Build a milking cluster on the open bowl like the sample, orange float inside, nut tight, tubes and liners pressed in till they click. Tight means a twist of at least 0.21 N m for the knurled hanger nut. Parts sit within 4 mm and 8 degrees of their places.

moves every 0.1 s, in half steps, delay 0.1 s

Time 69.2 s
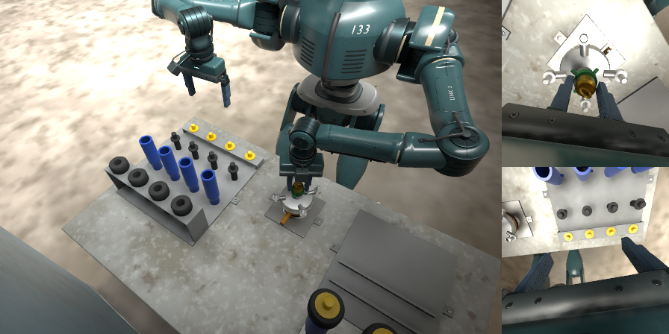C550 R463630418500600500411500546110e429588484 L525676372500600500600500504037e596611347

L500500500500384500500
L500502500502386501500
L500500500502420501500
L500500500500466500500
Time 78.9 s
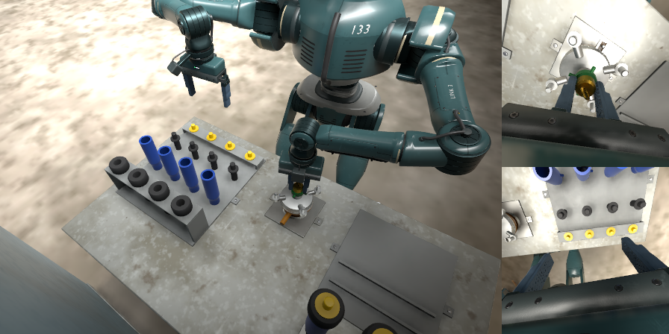C550 R463630418500600500411500546110e429588484 L526676372500600500593500462030e596609347

L500500500499616497500
L500500500499616497500
L500500500498616499500
L500500500498616499500e498486499
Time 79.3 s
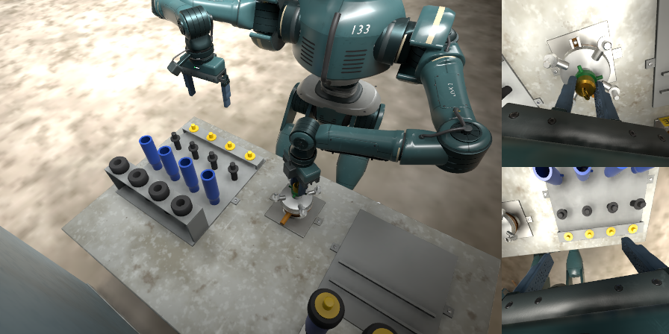C550 R463630418500600500411500546110e429588484 L526676372500600500534500406030e595608347

L500500500498616499500
L500500500498616499500
L500500500498616499500
L500500500498616499500
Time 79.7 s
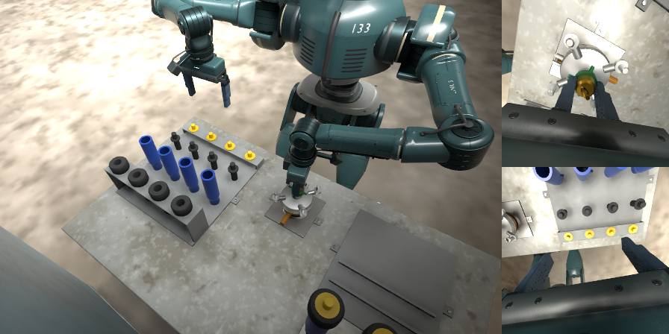C550 R463630418500600500411500546110e429588484 L526677372500600500455500411029e595605347

L498500499498616499500
L498500499498616499500
L498500499498616499500e491484501
L498500499498616499500
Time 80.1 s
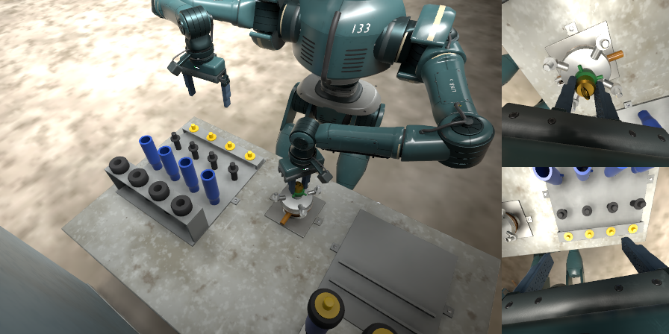C550 R463630418500600500411500546110e429588484 L526677372500600500404500473030e595604347

L500500500500476500500
hold
hold
hold
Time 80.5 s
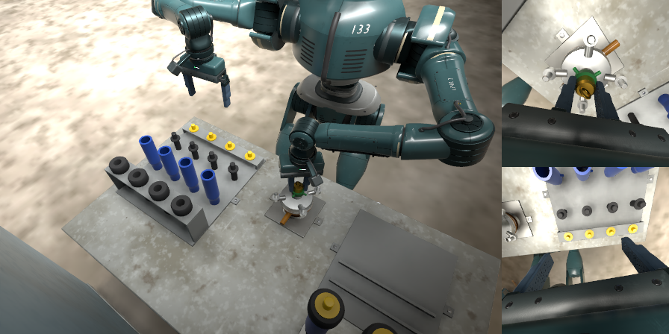C550 R463630418500600500411500546110e429588484 L526677372500600500401500487030e594603347

hold
L500500500500500500504
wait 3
L500500500500506500500
L500500500500528500500
L500500500500552500500
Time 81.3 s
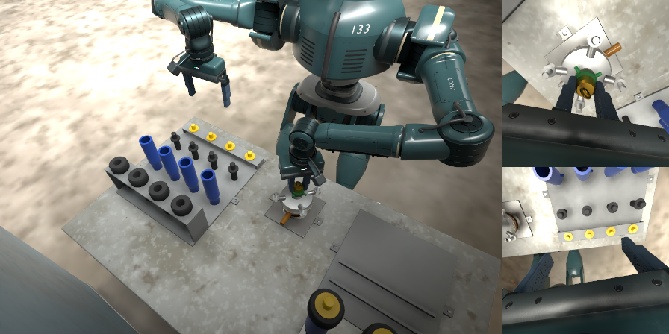C550 R463630418500600500411500546110e429588484 L526677372500600500401500486029e594603347

L500500500500564500500
L500500500500568500500
L499500502500568500500
L499500502500564500500
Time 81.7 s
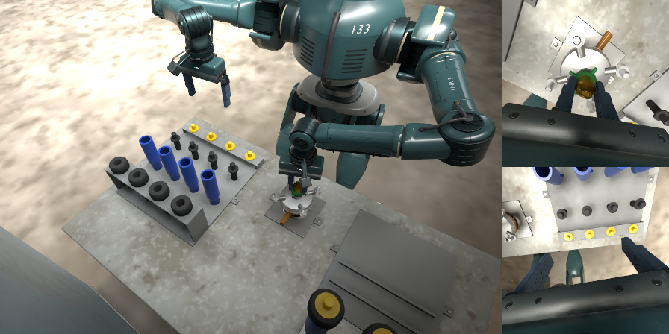C550 R463630418500600500411500546110e429588484 L526677372500600500404500529030e594602347

L500500500500548500500
L498500499500532500500
L498500499500522500500
L500500500500518500500
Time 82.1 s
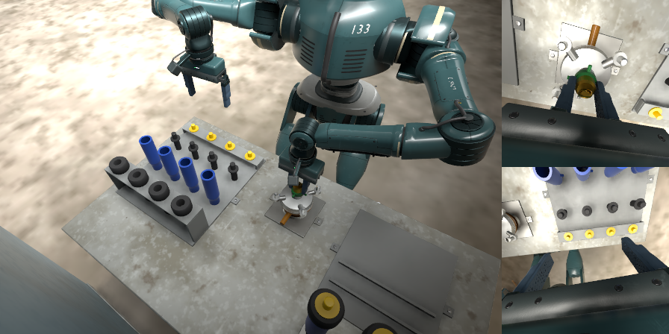C550 R463630418500600500411500546110e429588484 L526677372500600500417500556029e594602347

hold
L499500502500504500500
hold
hold
L500500500500502500490
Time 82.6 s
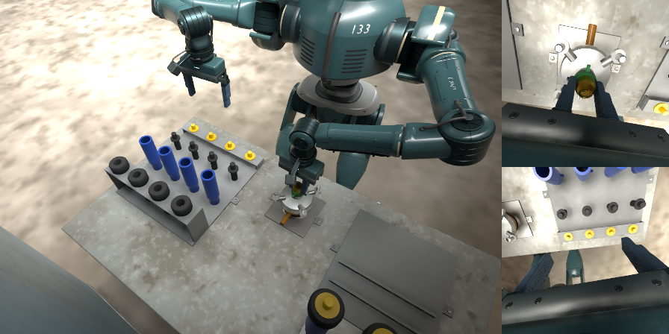C550 R463630418500600500411500546110e429588484 L526677372500600500421500561029e594602347

hold
L500500500500504500500
L500500500500514500500
L500500500500522500500
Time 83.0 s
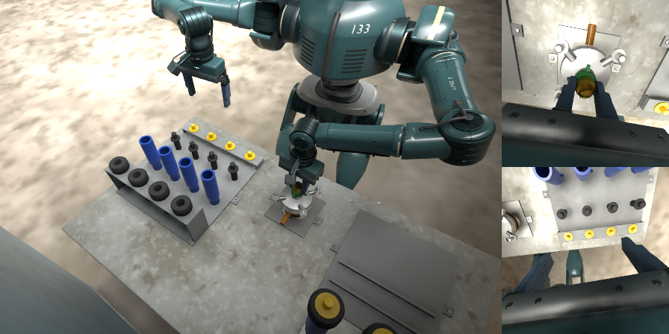C550 R463630418500600500411500546110e429588484 L526677372500600500422500563029e594602347

L500500500500526500500
L499500502500524500500
L500500500500522500500
L500500500500520500500
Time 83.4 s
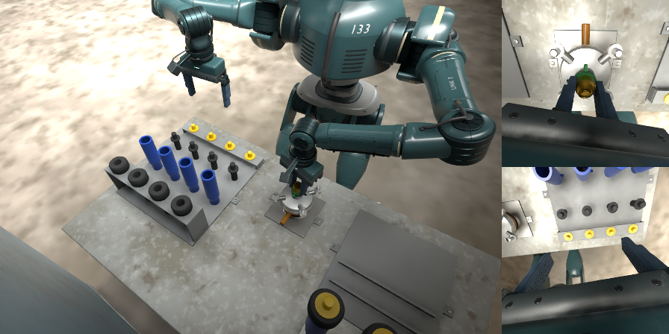C550 R463630418500600500411500546110e429588484 L526677372500600500433500574028e594602347

L498500499500514500500
hold
hold
L498500499500504500512
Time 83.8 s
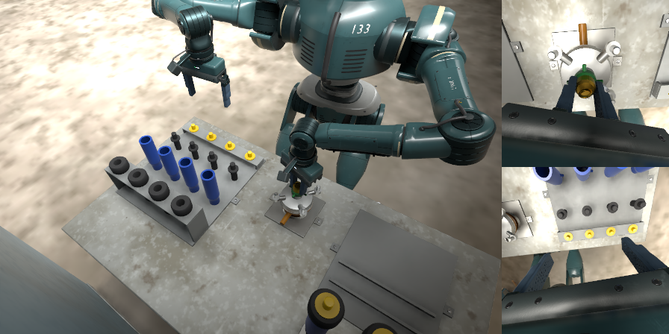C550 R463630418500600500411500546110e429588484 L526677372500600500437500578028e594602347

hold
hold
hold
L502500501500500500500
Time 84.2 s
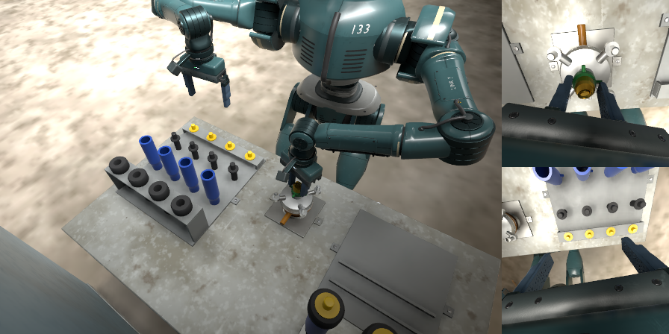C550 R463630418500600500411500546110e429588484 L525677372500600500439500579040e594602347

hold
hold
R501504498500500500491 L500496500
R507522492 L500474500
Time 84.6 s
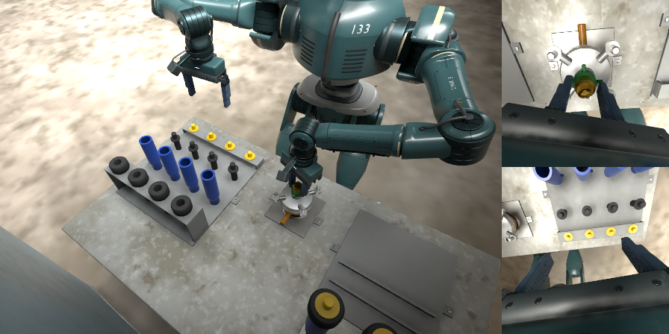C550 R463630418500600500411500546109e429588484 L526677372500600500438500579040e594602347

R513544483500500500481 L503450499
R519568473 L517440489500498500500
R524584466500500500477 L535444477500494500500
R529594462e496518449 L560454461500490500500
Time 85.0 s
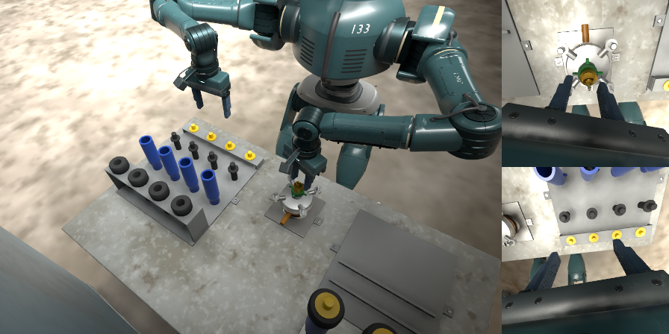C550 R466641414500600500411500546081e429590480 L528667370500600500438500578040e597597346

R529594462500500500478e500516442 L580464447500486500500
R527592463 L594474439500484500500e609484505
R524588464497500501483 L596480438501484498500e611488512
R523584468 L597482436501484498500e608492520
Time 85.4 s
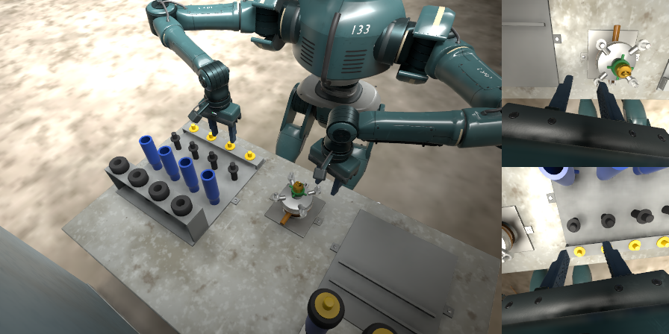C550 R472660406500600501411500546050e429594468 L545660359500600500430500572040e615593346

R520578476500500500495 L597484436501486498500e605496527
R513564482 L597482436500486500500
R509552488 L597482436500484500500
R504530495 L596482438498484499500
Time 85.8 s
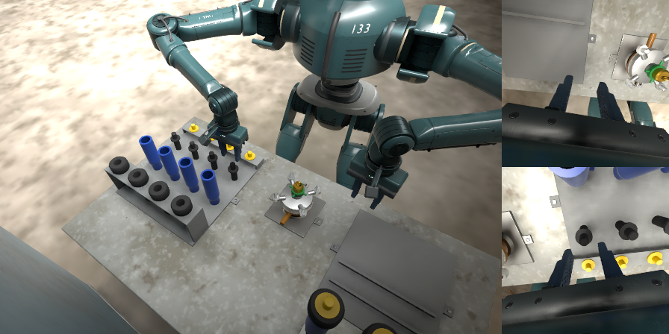C550 R476675401500600501411500546040e430599458 L565656346500600501423499564040e637592352

L597484436498484499500
L597482436501484498500
L594484439501484498500
L577486450500488500500
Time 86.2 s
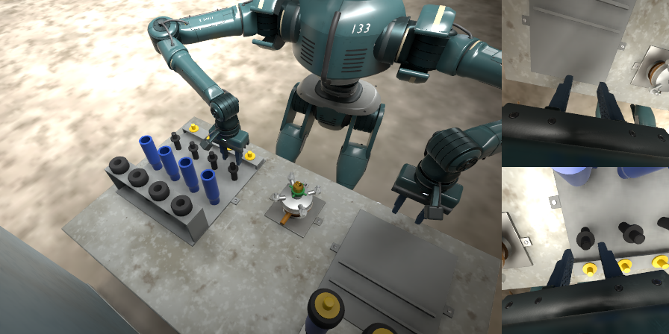C550 R476678401500600500411500546040e431601457 L585652333500600501416499554040e653594361

L557490464498492499500
L529494479498496499500
hold
hold
